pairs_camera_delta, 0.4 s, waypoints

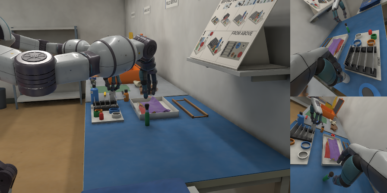R 14 -18 1252, 2 97 25, 31 -25 92, 49, tips 21 23 153, 30 93 155, 6 93 154. L -211 -53 1664, 1 97 25, -83 -13 54, 13, tips 22 -39 153, 30 -69 155, 6 -77 155. Base. Camera 455, -2 -97 -25

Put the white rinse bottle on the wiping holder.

R: position x=+0 y=+0 z=+0 grip=-1 thumb thumb_x=+0 thumb_y=+0 thumb_z=+0 index index_x=+0 index_y=+0 index_z=+0 middle middle_x=+0 middle_y=+0 middle_z=+0 | L: position x=+0 y=+0 z=+0 grip=-13 thumb thumb_x=+1 thumb_y=-10 thumb_z=-3 index index_x=+0 index_y=+6 index_z=-3 middle middle_x=+0 middle_y=+6 middle_z=-2 | base forward=+0 left=+0 turn_left=+0.0
